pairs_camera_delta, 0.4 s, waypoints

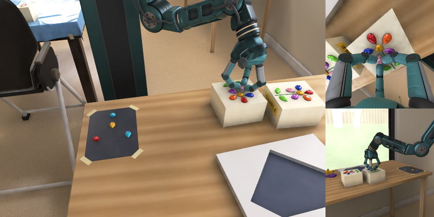R 241 -61 765, 1 82 57, -56 -46 69, 13, tips 0 -15 136, 13 7 136, -13 7 136. Base. Camera 1299, -5 -76 -64

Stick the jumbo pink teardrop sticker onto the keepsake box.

position x=+1 y=+6 z=+5 rotation rx=+0.3 ry=-0.1 rz=-0.2 grip=-13 thumb thumb_x=+0 thumb_y=+1 thumb_z=-1 index index_x=-1 index_y=-1 index_z=-1 middle middle_x=+1 middle_y=-1 middle_z=-1 | base forward=+1 left=+0 turn_left=+0.1
